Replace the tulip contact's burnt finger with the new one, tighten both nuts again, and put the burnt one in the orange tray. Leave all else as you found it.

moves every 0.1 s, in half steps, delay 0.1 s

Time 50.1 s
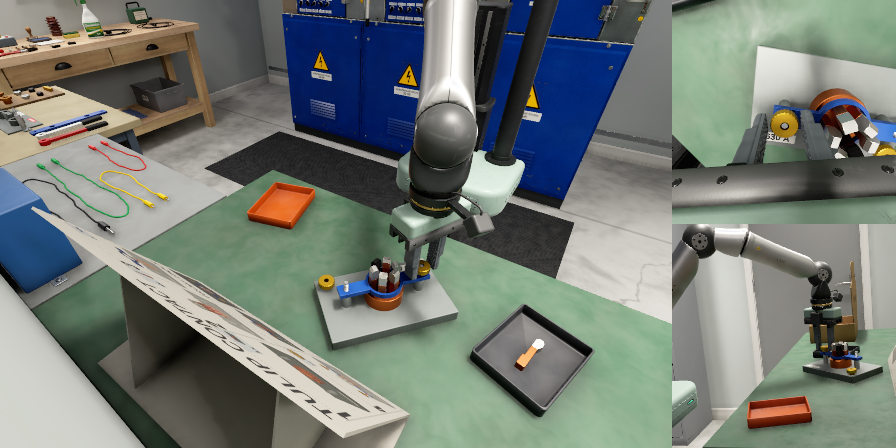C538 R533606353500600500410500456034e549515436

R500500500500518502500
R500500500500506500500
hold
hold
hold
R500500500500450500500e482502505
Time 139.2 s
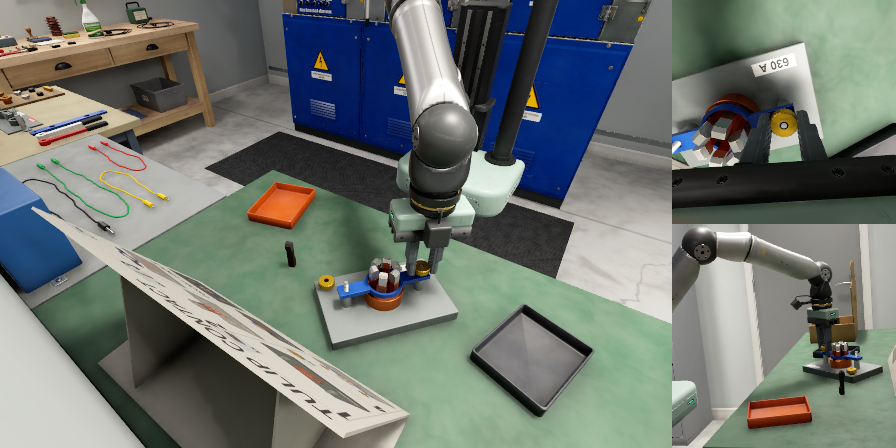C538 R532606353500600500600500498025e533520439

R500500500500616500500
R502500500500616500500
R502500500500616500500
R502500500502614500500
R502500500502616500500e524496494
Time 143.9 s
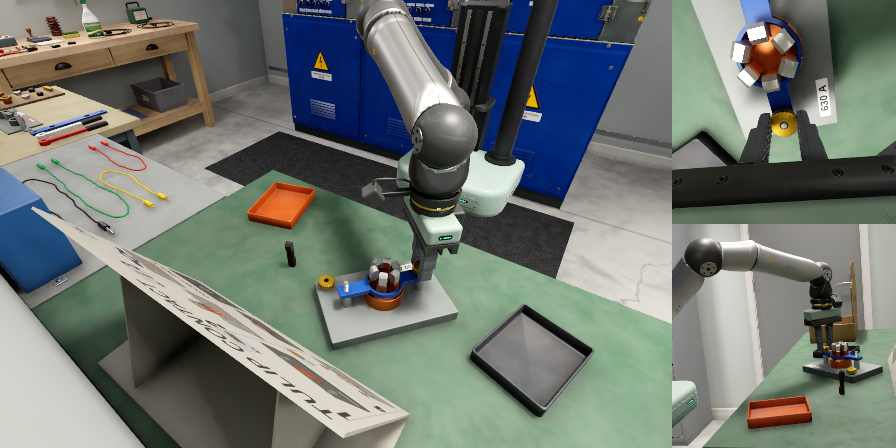C538 R532606353500600500496500600025e521527440

R500502500500606500500
R502502500500606500500
R502502500500606500500
R502502500502606500500e526488496
R500502500502604500500
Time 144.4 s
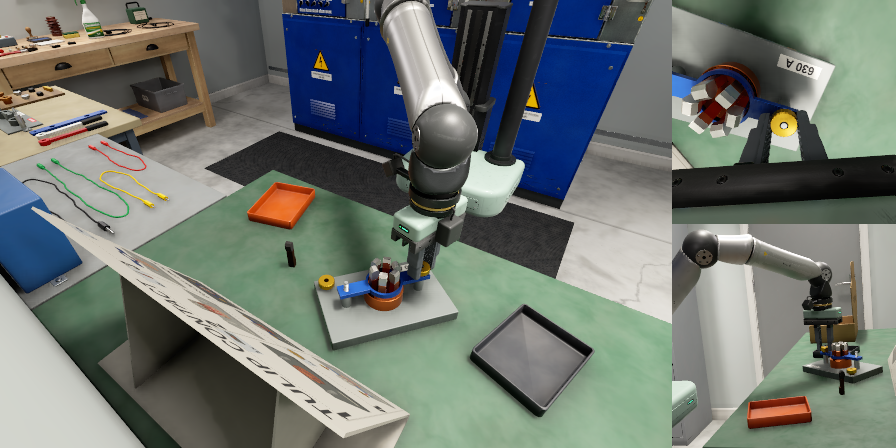C538 R532606353500600500584500555025e530522440

R500502500500604500500
R502502500500606500500
R502502500500606500500
R502502500500604500500e522492494
R502502500500604500500
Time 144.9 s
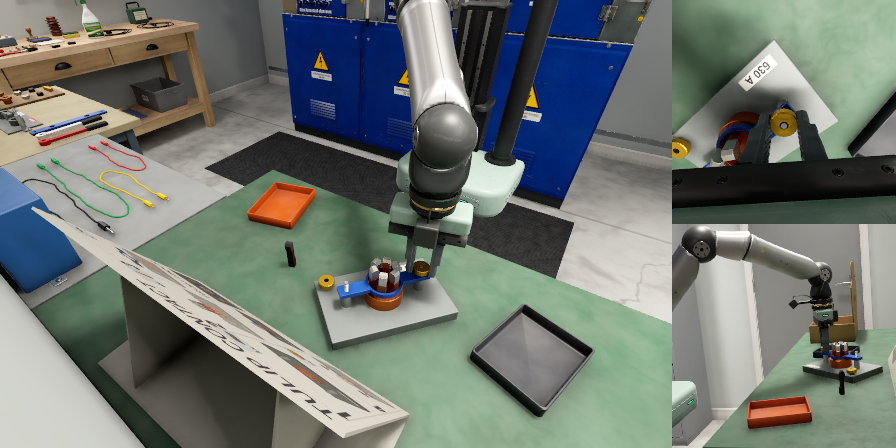C538 R532606353500600500591500457025e538518438

R502502500500602500500
R502502500502588500500
R502500500502570500500
R502500500500554500500
R502500500500546500500
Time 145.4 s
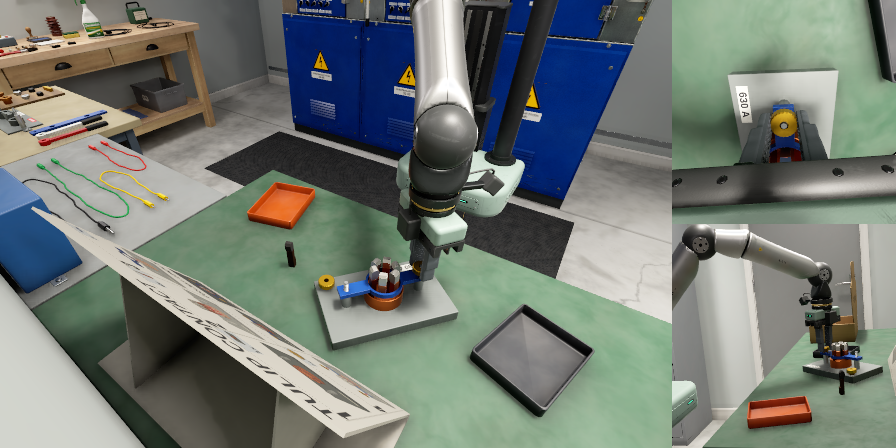C538 R532606353500600500526500404025e544517437

R500500500500538500500
R500500500500528500500
R500500500500516500500
R498500500500508500500
hold
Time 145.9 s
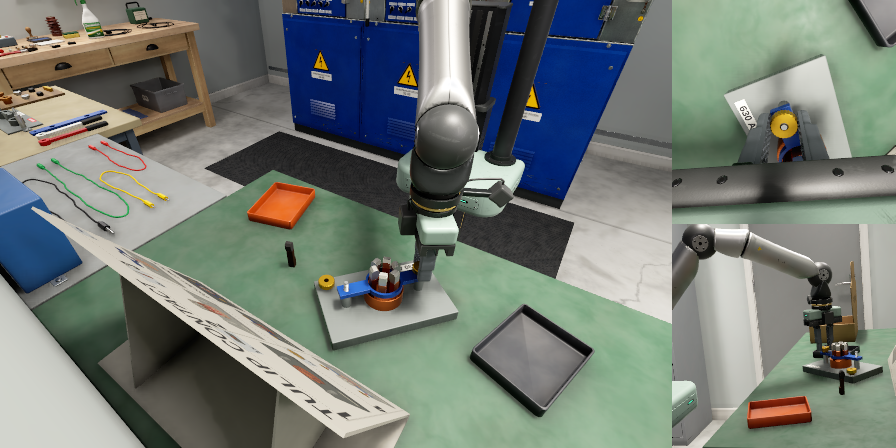C538 R533606353500600500499500400027e546516437

hold
R498500500500502500511
hold
hold
hold
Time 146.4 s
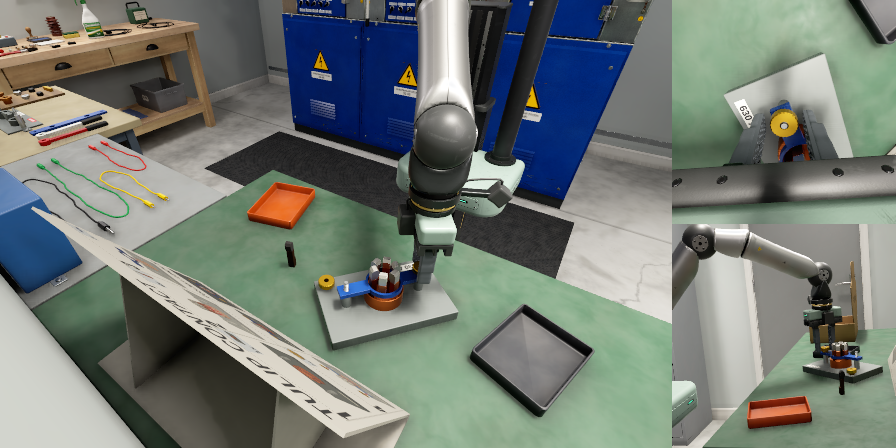C538 R532606353500600500498500400038e546516437

hold
hold
R500484500
R500466500500498500500
R494448500500482500500
R486442501500462500500
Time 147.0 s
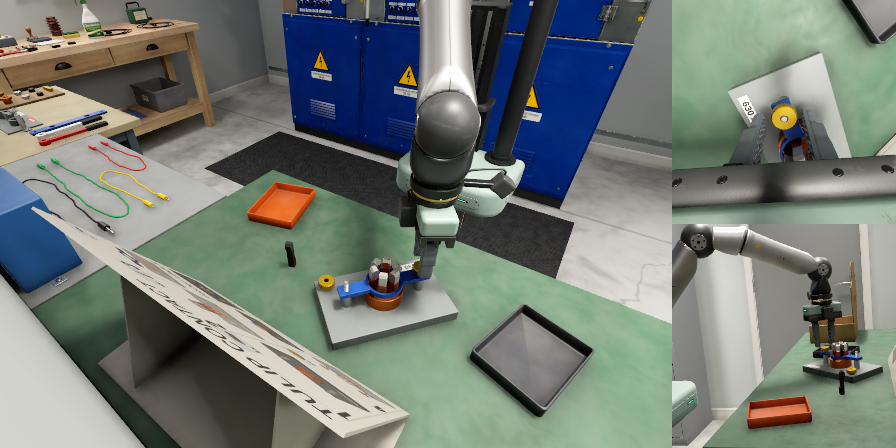C538 R532601353500600500500500400038e546515438

R476458502500434500500e475500512
R468478500500410500500
R462490501500400500500
R464490501500396500500
R464492501500396500500
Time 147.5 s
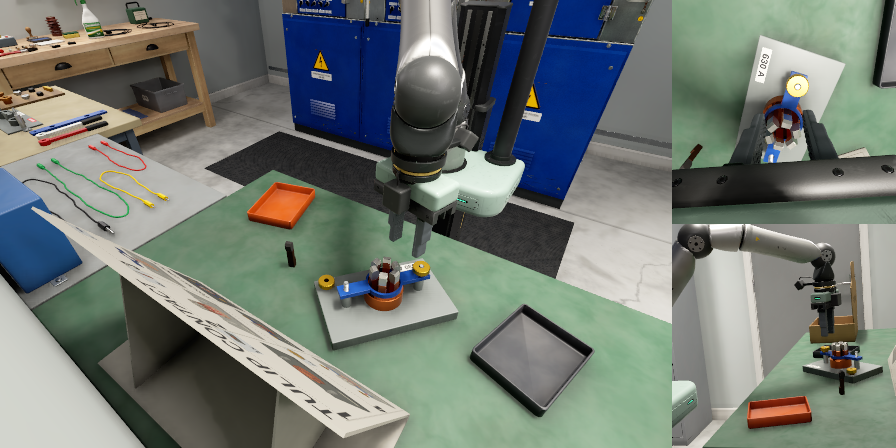C538 R524592353500600500569500428038e540516441

R462496501500398500500
R464498501500398500500
R464500501500396500500e458522505
R464502501500396500500
R462506503500398500500
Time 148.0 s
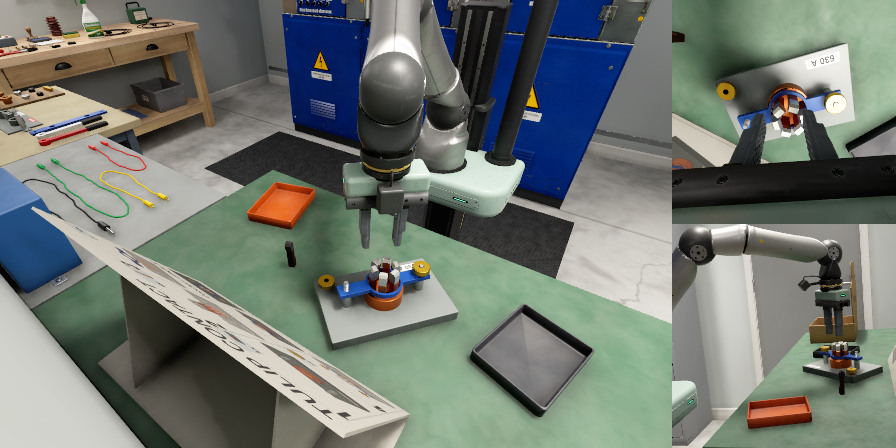C538 R514591353500600500598500519038e530520442

R464508501500398500500
R464510501500396500500
R464514503500396500500
R464516501500398500500e460532503
R464520501500398500500
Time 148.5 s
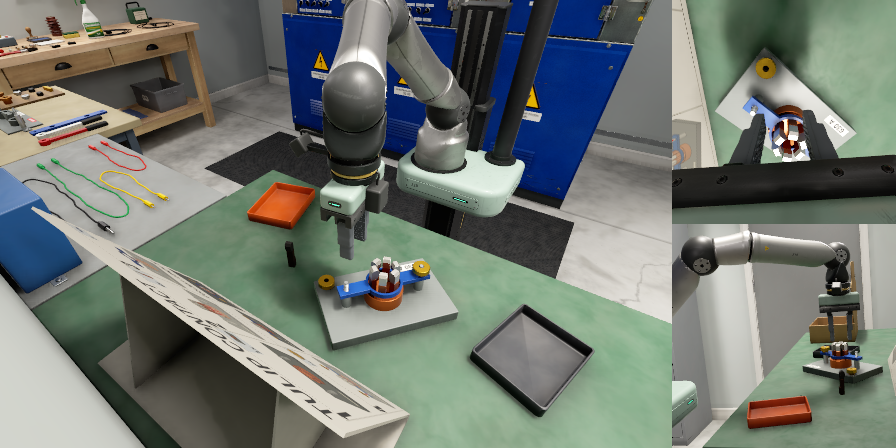C538 R504594354500600500537500593038e520527443

R464520501500398500500
R466518500498406500500
R470518500498416500500
R478514502500438500500
R488508501500460500500
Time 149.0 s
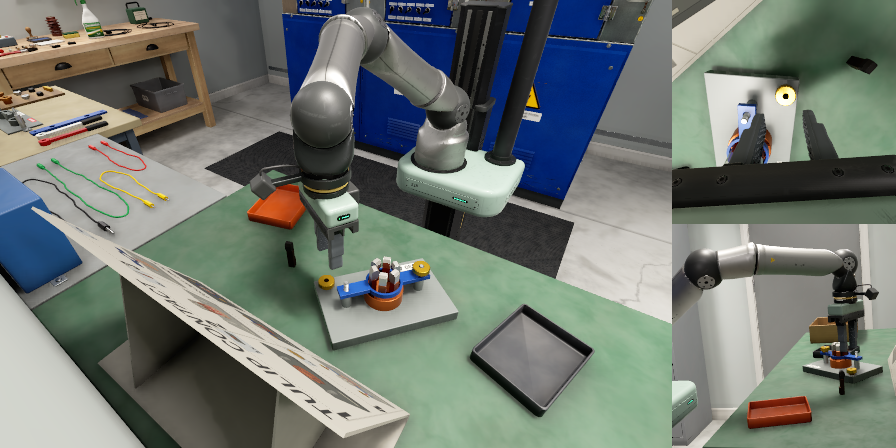C538 R494599354500600500452500588038e511535443

R494506500500480500500
R496502500500494500500
hold
hold
hold
R502518500
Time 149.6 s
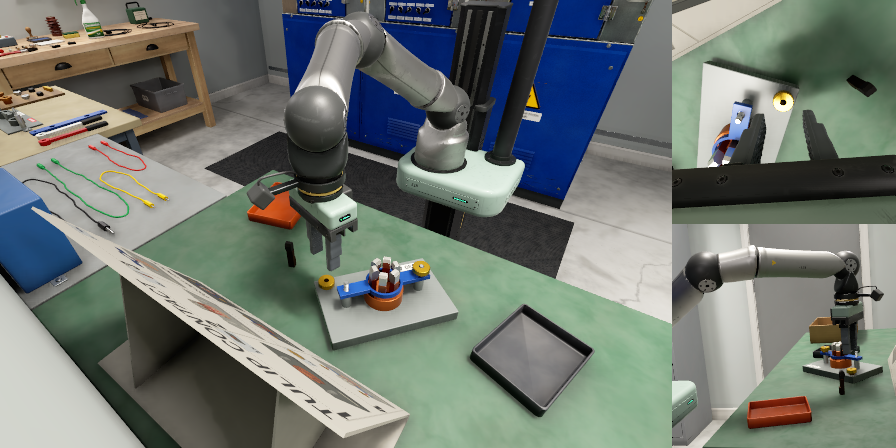C538 R493600354500600500441500580038e510537443

R502540500e488516501
R500556500
R500560500
R502546500
R500528500
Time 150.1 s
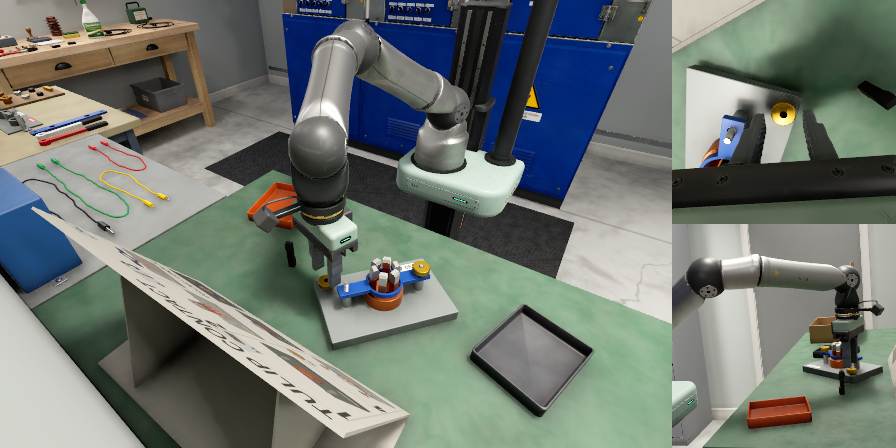C538 R493611354500600500441500581038e507541443

R500512500
R500504500
hold
R500500500500500500462
hold
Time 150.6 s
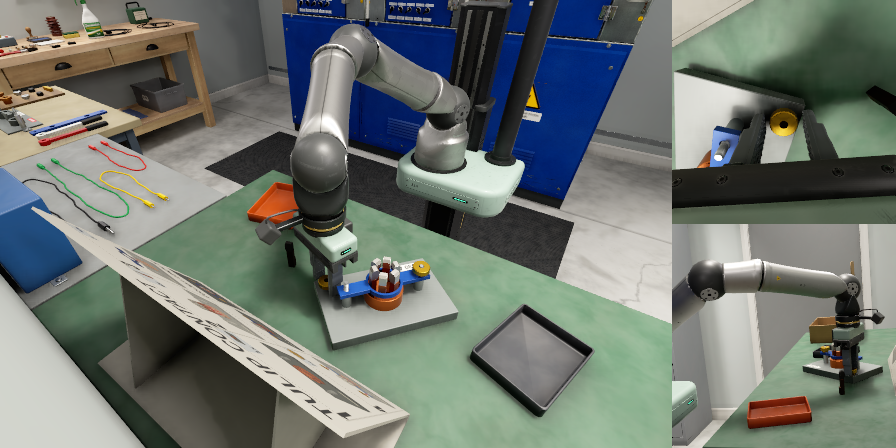C538 R493615354500600500441500581038e506542443

hold
hold
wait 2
R500484500
R500466500
R500444498
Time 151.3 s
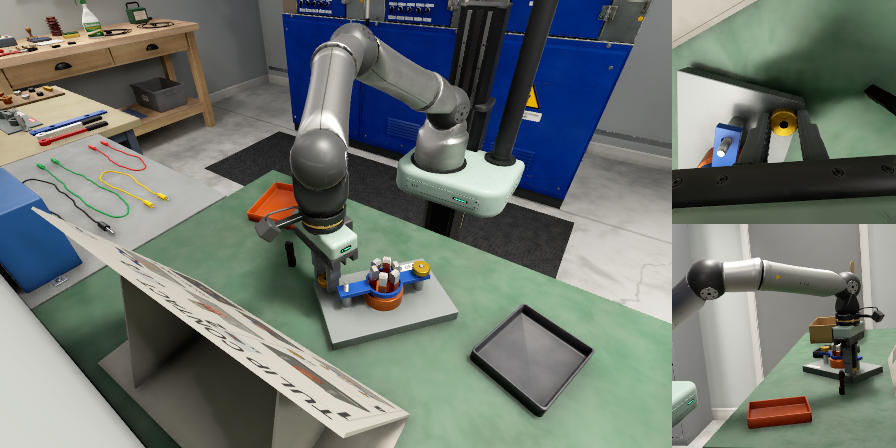C538 R493613354500600500441500581027e507542443

R504432494500494500500
R522442474500472500500
R541466455500454500500
R539488455500456500500
R526496470500468500500
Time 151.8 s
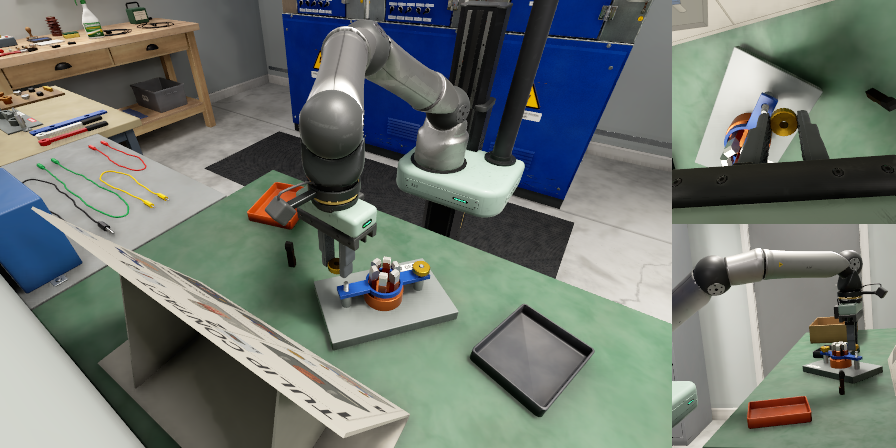C538 R499600347500600500423500564027e512540438

R513500485500484500500
R506500494
hold
R500500500
hold
hold
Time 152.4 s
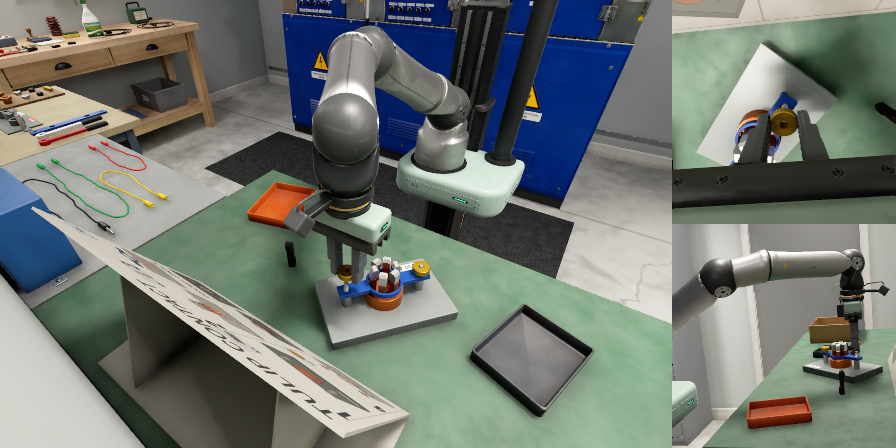C538 R502599344500600500417500556027e514542434

hold
R500504500
R500510500500498500500
R498512500
R498510500
R500510500e492506503
R500510500e492506503
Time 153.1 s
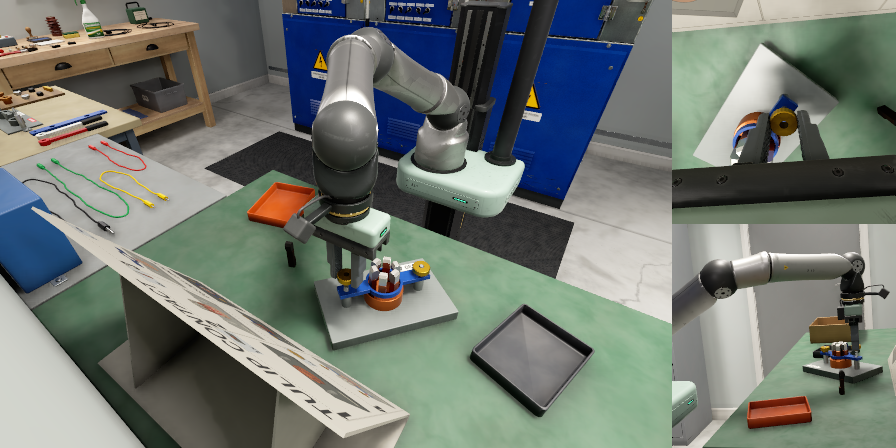C538 R502602344500600500417500555027e513542434

R500510500e496504502
R500510500e498504502
R500510500
R500510500
R500506500
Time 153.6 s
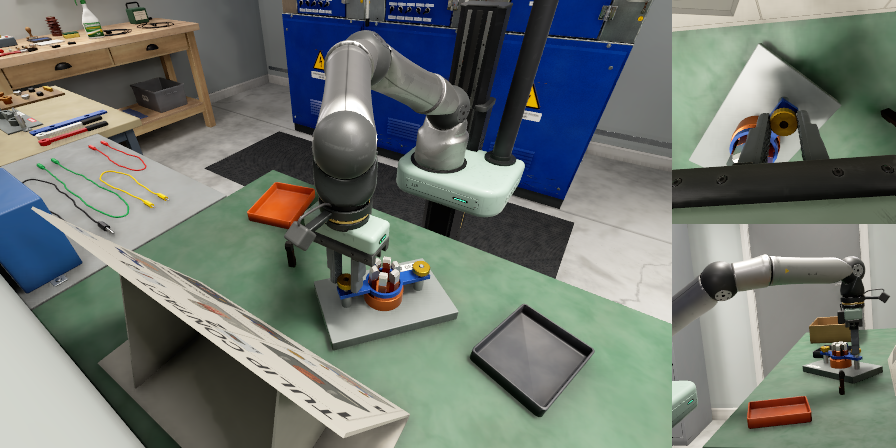C538 R502604344500600500417500555027e512544434

hold
hold
R502502500500550500500
R502502500500600500500
R502504500500616500500
R502504500500616500500e514488497
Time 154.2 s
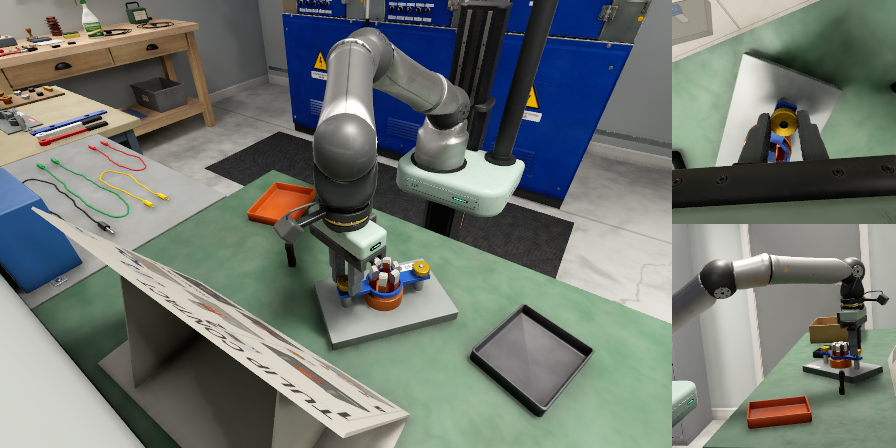C538 R502605344500600500443500582027e514542434

R500504500500616500500
R500504500500616500500
R500504500502616500500
R500504500502616500500
R500502500500616500500e514488495
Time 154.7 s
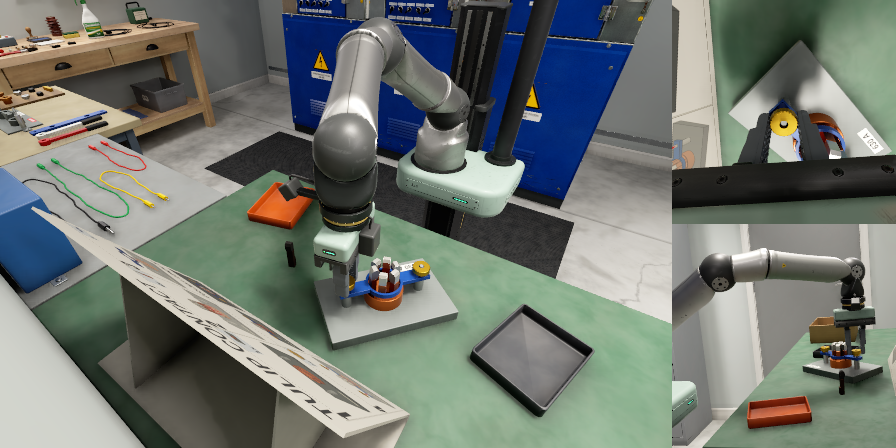C538 R502605344500600500549500587027e519538433

R500502500502616500500
R500502500502616500500
R500502500500616500500
R500502500500616500500
R500502500502616500500
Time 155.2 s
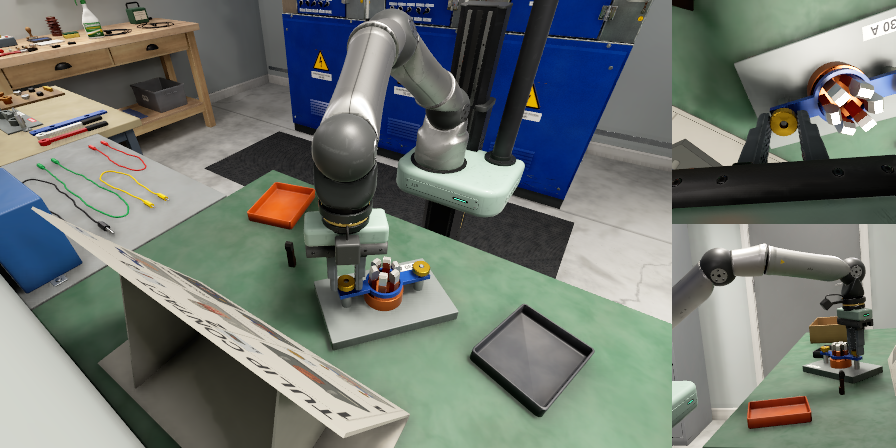C538 R502605344500600500600500494027e524534431

R500502500500616500500e514494493
R500502500500616500500
R500502500500616500500
R500502500500616500500
R500502500500616500500
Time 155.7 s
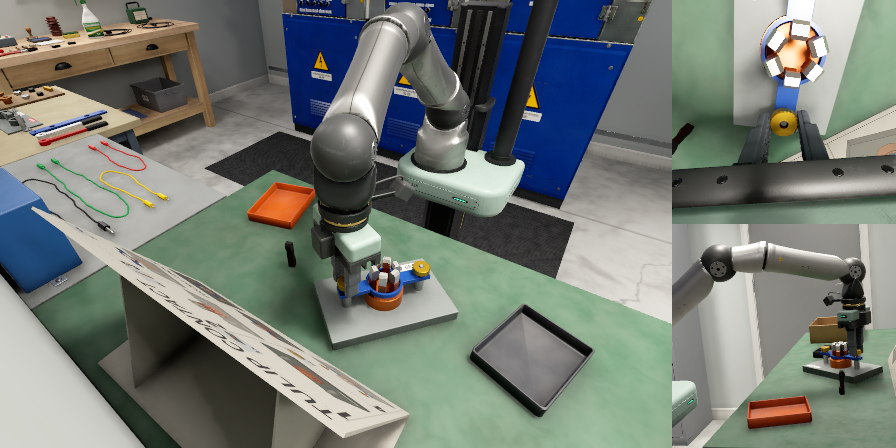C538 R501605344500600500538500407027e529532429

R500502500500616500500
R500502500500616500500
R500502500500616500500e518496493
R502502500500616500500
R502502500500610500500
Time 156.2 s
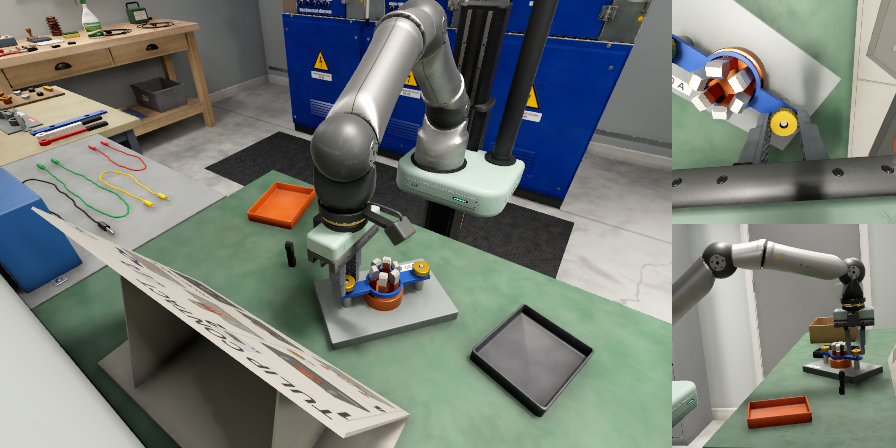C538 R501605344500600500433500426027e535530427

R502502500500578500500
R500504500500544500510
R500502500500520500507
R500502500
hold
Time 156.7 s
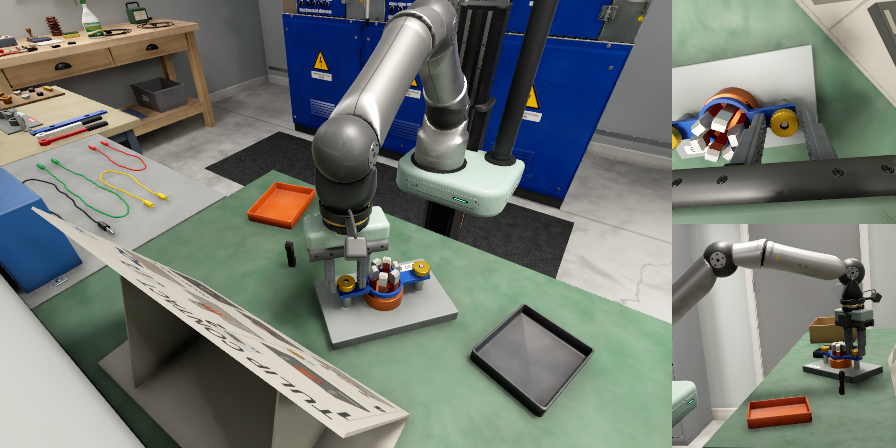C538 R502606344500600500402500480037e539530425

R500500500500490500500
R500500500500450500500
R500500500500406500500
R500500500500388500500e473506510
R500500500500384500500
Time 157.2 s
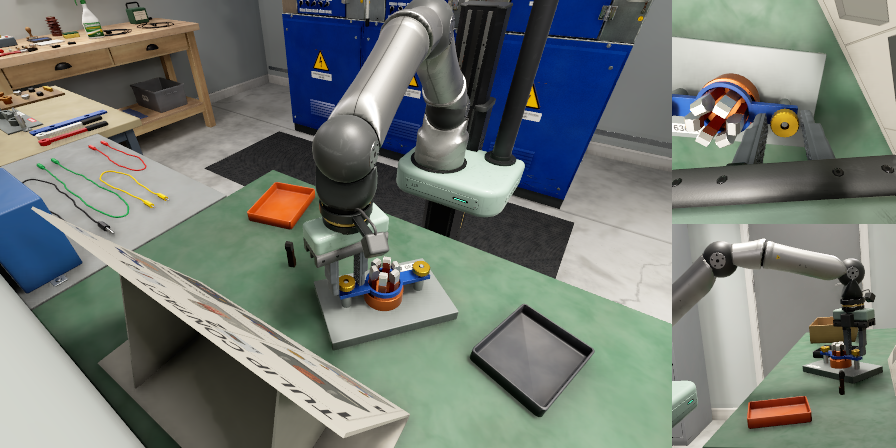C538 R502606344500600500416500445034e537530426

R498500500500384500500
R500500500500384500500
R500500500500384500500
R500498500500384500500
R500500500500384500500
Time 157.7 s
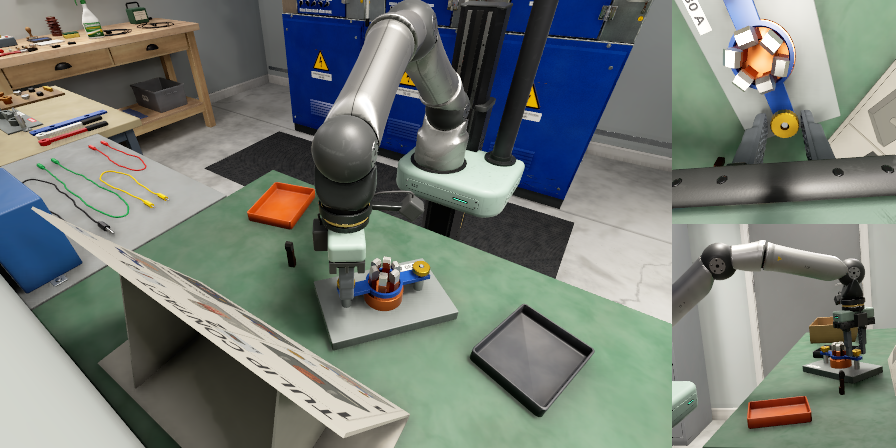C538 R502606345500600500513500401034e531531429

R500500500500386500500e473510508
R500500500502386500500
R500500500500384500500
R502500498500384500500
R500500500500384500500
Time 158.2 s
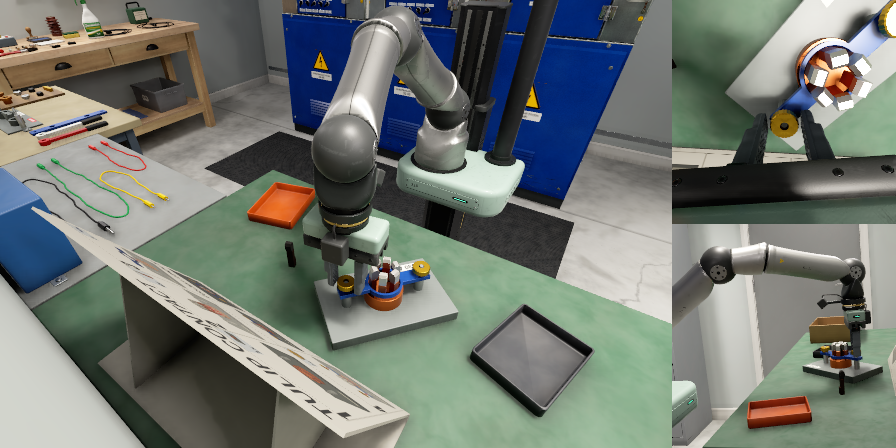C538 R502605344500600500595500468034e525534431

R500500500500384500500
R498500502500384500500e476514508
R500502500500384500500
R500502500500384500500
R502500500500384500500
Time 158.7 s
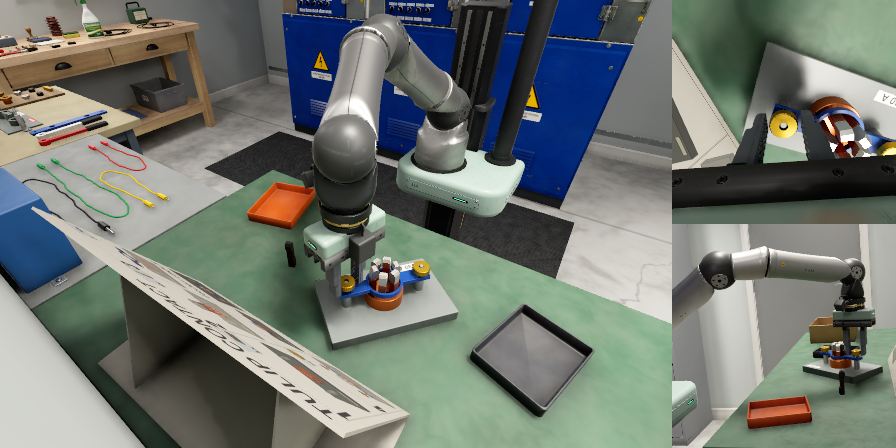C538 R501606344500600500570500572034e519537433

R498500500500384500500
R500498498500384500500e478520504
R500500500500386500500
R498502500500386500500
R502500500500390500500
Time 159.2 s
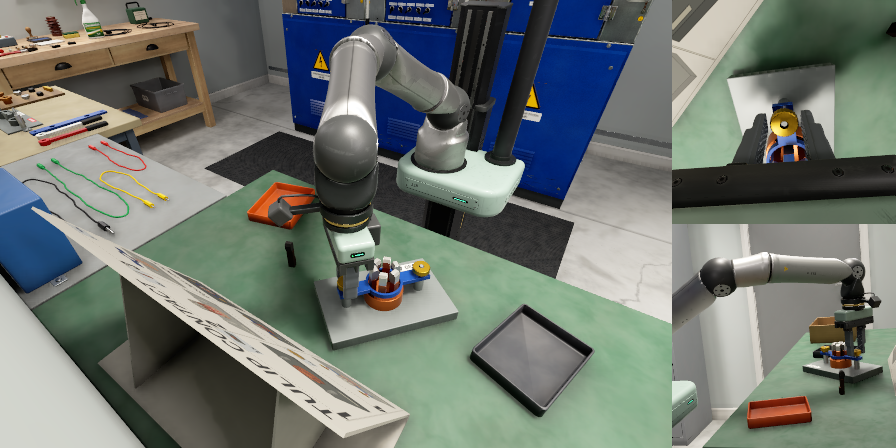C538 R501605344500600500466500594034e514542434

R500500498500420498500
R500500500500456500466
R500500500500482500500
hold
R502500500500500500500
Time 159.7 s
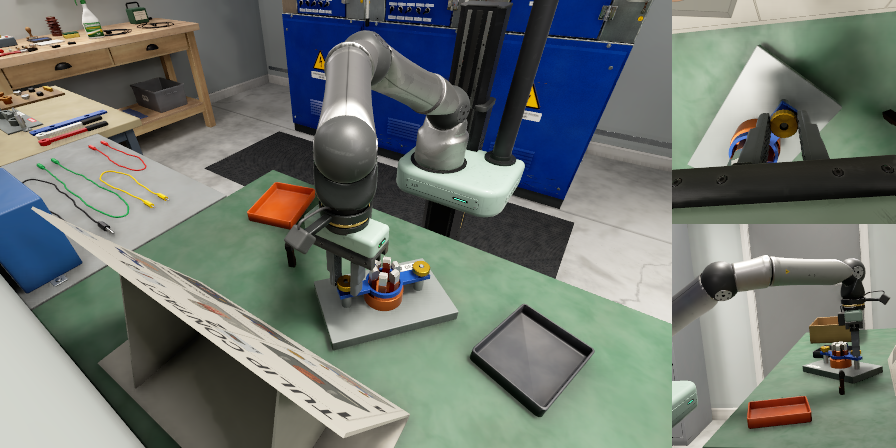C538 R502605344500600500417500555027e512544434

hold
hold
R500500500500550500500
R500500500500600500500e510490499
R502500500500614500500
R502500500500616500500
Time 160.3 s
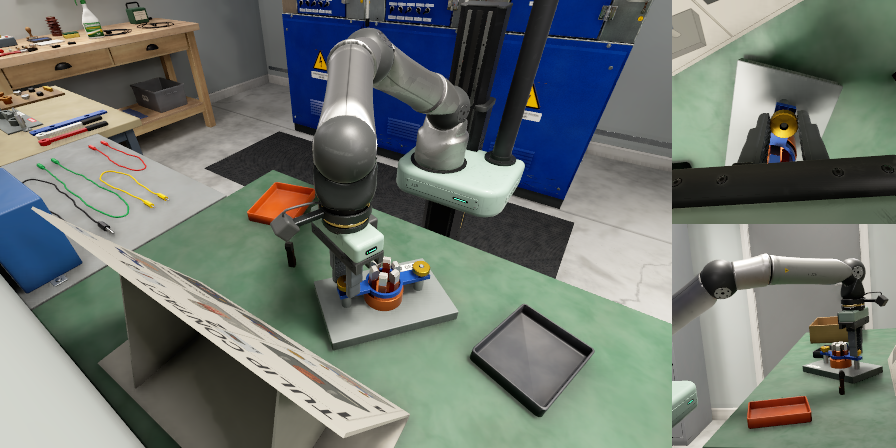C538 R501606344500600500452500588027e513543434

R502500500500616500500
R502500500500616500500
R502500500500616500500e514488495
R502500500500616500500
R502500500500616500500
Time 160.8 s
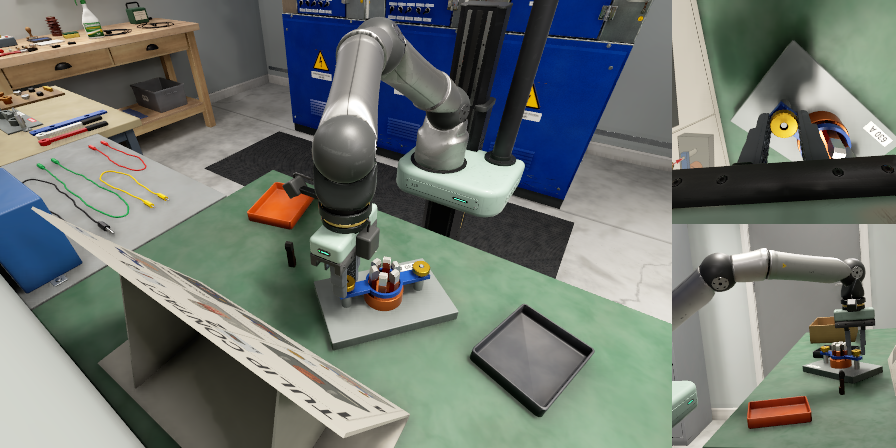C538 R501606344500600500559500581027e518538433

R502500500500616500500
R502500500500616500500
R502500500500616500500
R500500500500616500500e516494493
R500500500500616500500
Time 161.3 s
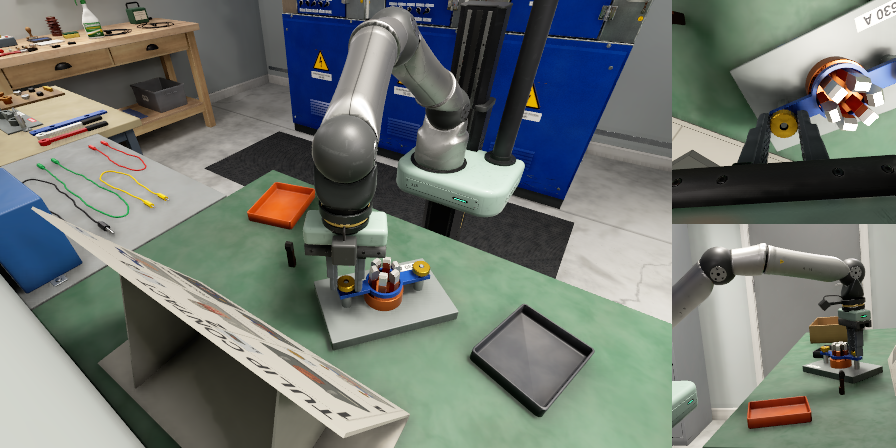C538 R502606344500600500598500482027e524534431

R500500500500616500500
R500500500500616500500
R500500500500616500500
R500500500500616500500
R500500500500616500500e516494493
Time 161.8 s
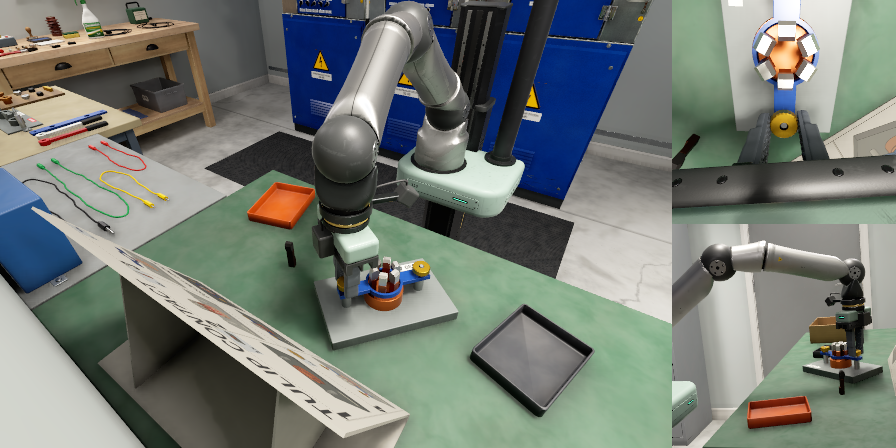C538 R502606344500600500527500404027e530532429

R500500500500616500500
R500500500500616500500
R500500500500616500500
R500500500500616500500
R500500500500608500500
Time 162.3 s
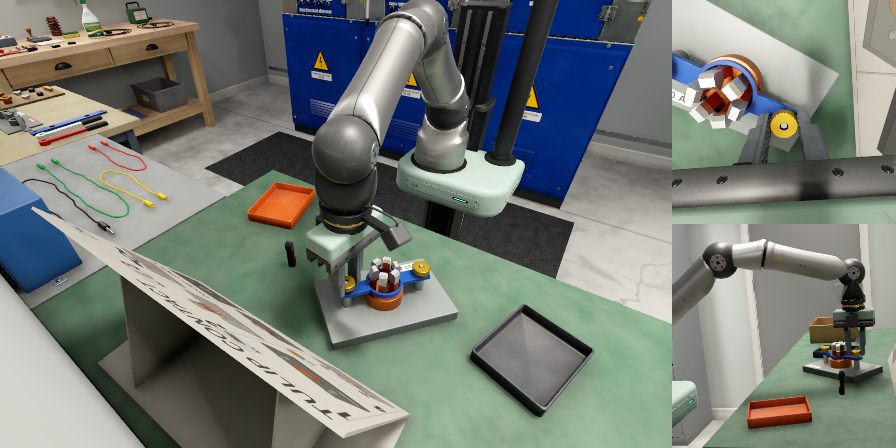C538 R502606344500600500425500434027e535530427

R500500500500578500500
R500500500500544500510
R500500500500520500507
hold
R500500500
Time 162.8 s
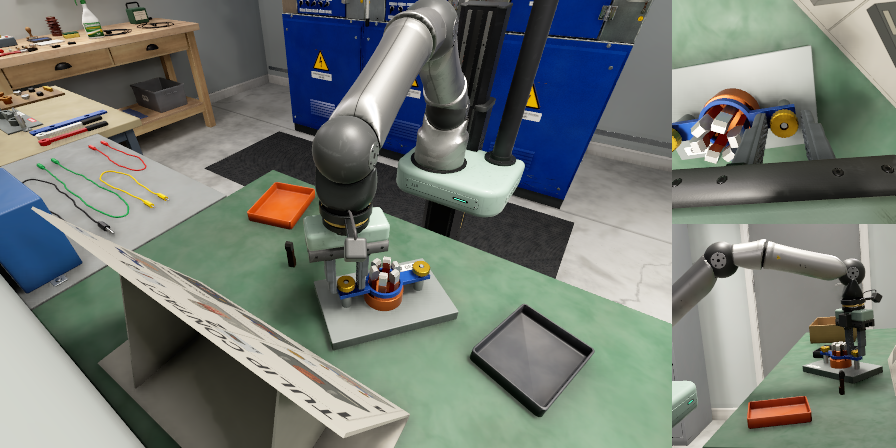C538 R502606344500600500402500481034e539530425

R500500500500490500500
R500500500500450500500e484502507
R500500500500406500500
R498500502500388500500
R500500500500384500500
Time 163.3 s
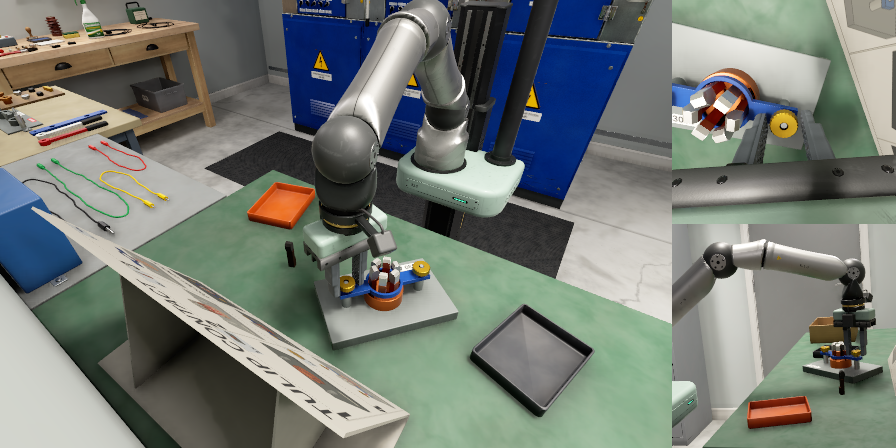C538 R502606344500600500423500436034e537530426

R500500500500384500500
R500500500500384500500
R500500500500384500500e473508510
R500500500500384500500
R500500500500384500500
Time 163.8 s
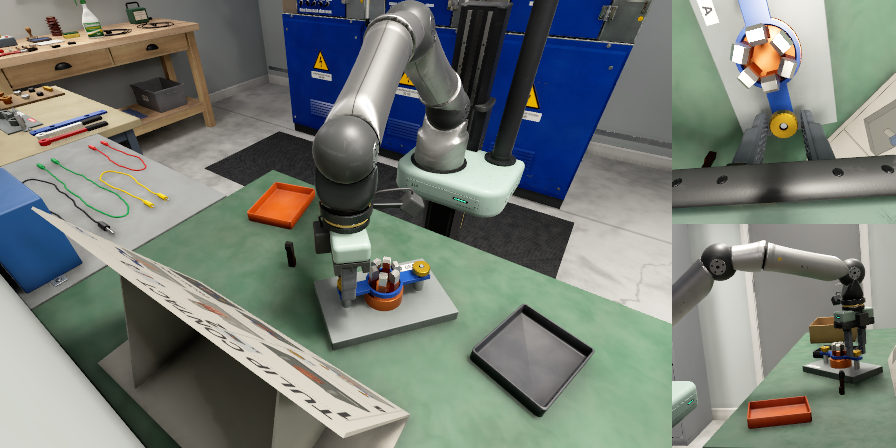C538 R502606344500600500524500403034e531532429

R502500500502384500500
R500500500502384500500
R500500500500384498500
R500500500500386498500e475512510
R500502500500384500500
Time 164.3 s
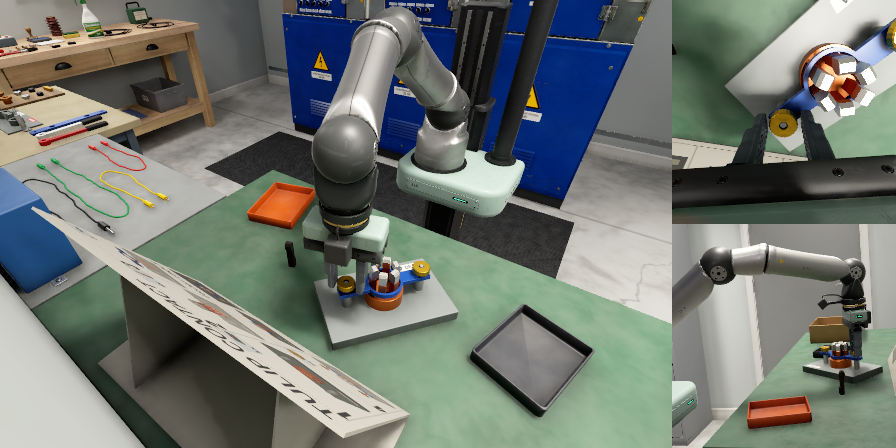C538 R502606344500600500598500479034e525534430

R500500500500384500500
R500500500500384500500
R500500500500384500500
R500500500500384500500e476518508
R500500500500384500500
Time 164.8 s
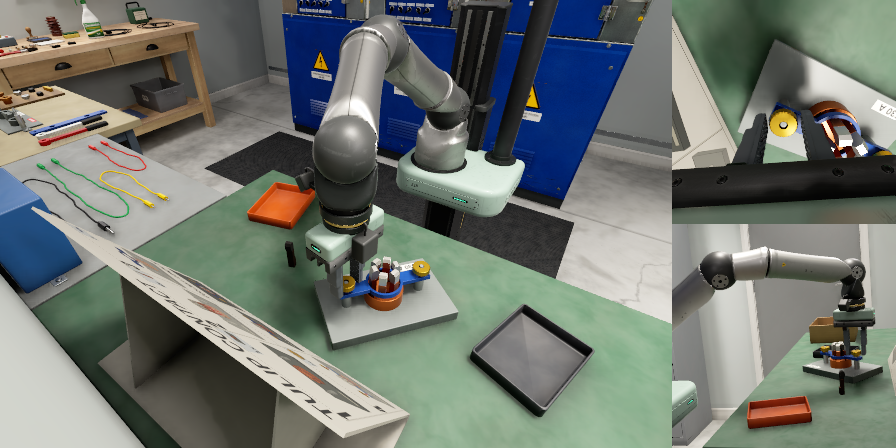C538 R502606344500600501561500579034e520537432

R498500500500386500500
R502500500500384498500
R500502500500384498500
R498500500498384500500
R500500500498390500500e482516505
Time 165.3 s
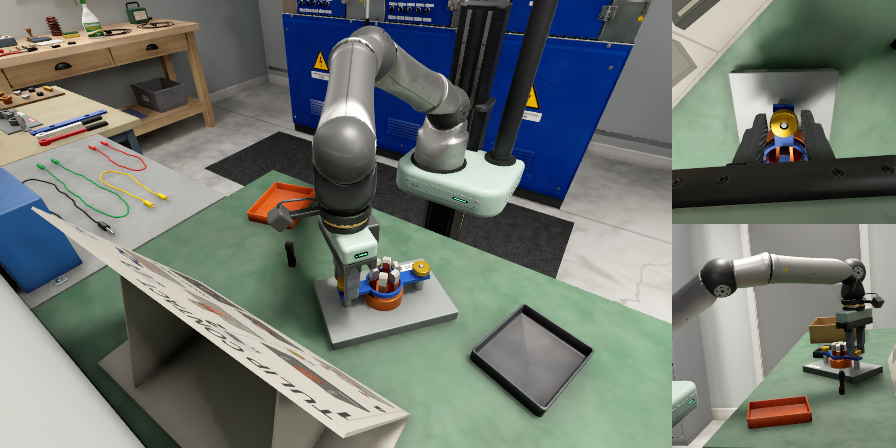C538 R502606344500600500455500589034e514542433

R500500500500422500500
R500500500500456500466
R502500500500480500500
hold
hold
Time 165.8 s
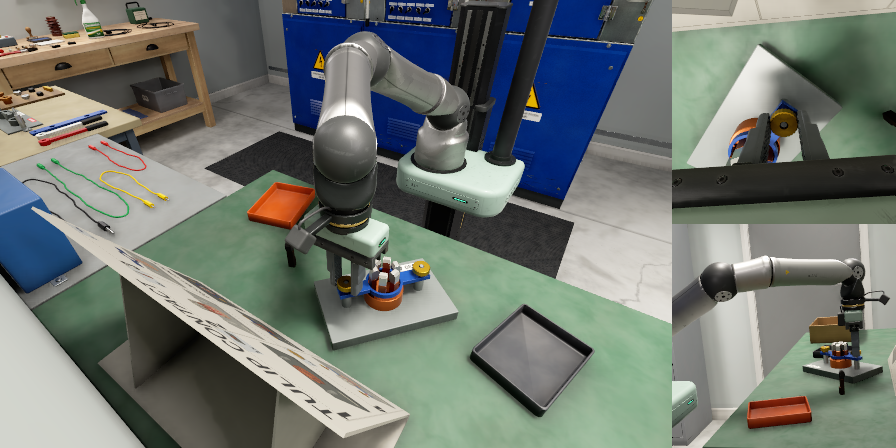C538 R502606344500600500416500555027e512544434

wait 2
R500500500500550500500
R500502500500600500500
R500502500500616500500e512486497
R500502500500616500500
R500502500500616500500
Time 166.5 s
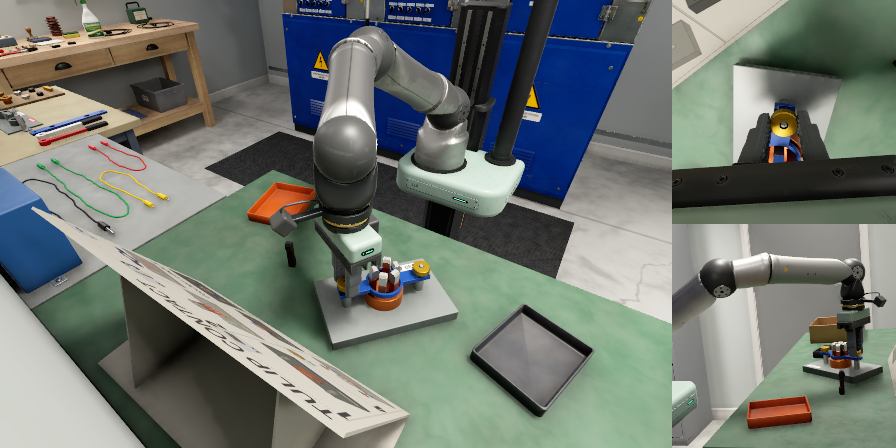C538 R502606344500600500462500593027e514542434

R500502500502616500500
R500502500502616500500
R500502500500616500500e514490497
R500502500500616500500
R500500500502616500500
